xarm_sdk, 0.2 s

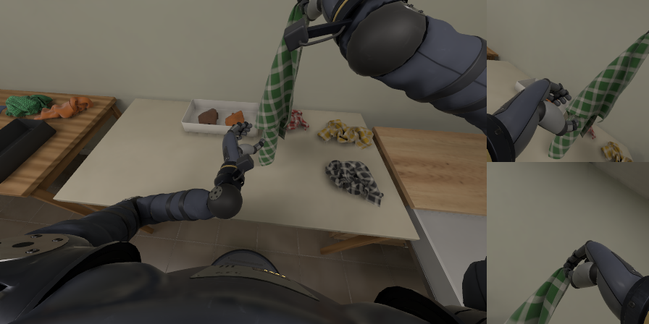R 586 -47 1378, 83 26 -50, 48 15 87, 0, tips 12 48 120, 17 61 125, 4 59 125, -13 53 121, -27 55 109. L 461 25 1122, 77 -58 -28, -64 -74 -23, 44, tips 15 -17 124, 21 -76 125, 4 -76 125, -12 -77 122, -28 -79 109. Base. Head 8 55. Camera 122 10 1465, 57 8 -82, 14 -99 0
right.set_servo_cartesian([585.7, -46.9, 1377.8, 120.0, 0.3, 107.3])
right.set_gripper_position(0)
right.move_thumb(11.8, 48.3, 119.9)
right.move_index(17.1, 60.6, 125.3)
right.move_middle(4.1, 59.5, 125.3)
right.move_ring(-12.5, 53.3, 121.2)
right.move_little(-27.0, 55.5, 109.1)
left.set_servo_cartesian([461.1, 24.8, 1122.2, -140.3, -69.0, -78.6])
left.set_gripper_position(386)
left.move_thumb(15.2, -17.5, 124.4)
left.move_index(21.1, -76.2, 125.2)
left.move_middle(4.0, -76.0, 125.3)
left.move_ring(-12.0, -76.9, 121.7)
left.move_little(-27.8, -78.8, 109.4)
base.move(0.0, 0.0, 0.0)
head.move(7.9, 55.0)

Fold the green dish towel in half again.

right.set_servo_cartesian([590.5, -43.6, 1377.7, 120.0, 0.3, 105.8])
right.move_thumb(20.1, 73.2, 104.9)
right.move_index(19.6, 38.2, 116.2)
right.move_middle(4.9, 48.4, 119.9)
right.move_ring(-12.5, 53.6, 121.2)
right.move_little(-27.2, 55.9, 109.1)
left.set_servo_cartesian([464.7, 16.3, 1126.2, -147.5, -71.7, -69.9])
left.set_gripper_position(344)
left.move_thumb(15.2, -22.5, 124.4)
left.move_index(21.1, -73.2, 125.2)
left.move_middle(4.0, -74.0, 125.3)
left.move_ring(-12.1, -76.8, 121.7)
left.move_little(-27.8, -77.8, 109.4)
